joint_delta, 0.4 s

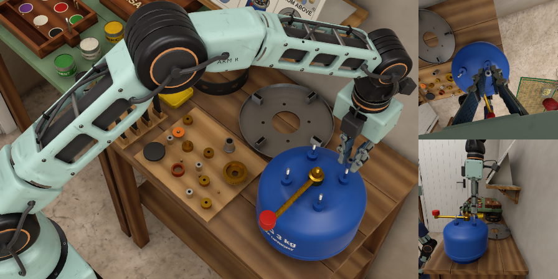R joints 17 48 -11 69 9 64 -31, 597 -245 262, 0 0 -100, 4 -100 0, 15. Torso joints 390. Camera -5 -518 1214, 38 43 -82, 73 -68 -2

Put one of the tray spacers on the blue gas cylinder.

R492504485506513493492486
